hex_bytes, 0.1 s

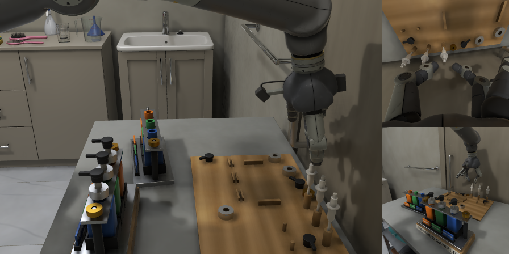R 253 379 720, 20 98 4, 12 -6 99, 33, tips 0 -29 175, 30 124 157, 0 27 178, -30 122 159. Camera 537, 0 42 91, 100 0 0

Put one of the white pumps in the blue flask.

8177FA887800800800D58800800800800800800800800800800800800
